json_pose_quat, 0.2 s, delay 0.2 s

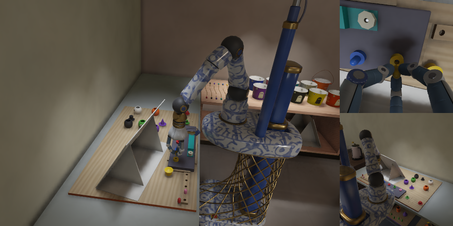R 351 296 85, 0 1 -100, 41 91 1, 8, tips 0 -12 146, 11 6 147, -11 6 146. Base. Camera 309 1219 787, 8 -88 -47, -99 -12 6
{"arm": {"position": [0.351, 0.296, 0.085], "rotation": [0.001, 0.207, 0.978, 0.004], "gripper": 0.008, "thumb": [0.000, -0.012, 0.146], "index": [0.011, 0.006, 0.147], "middle": [-0.011, 0.006, 0.146]}, "base": [0.000, 0.000, 0.000]}

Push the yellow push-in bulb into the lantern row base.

{"arm": {"position": [0.351, 0.296, 0.078], "gripper": 0.000, "thumb": [0.000, 0.000, 0.140], "index": [-0.006, -0.004, 0.137], "middle": [0.005, -0.002, 0.137]}}
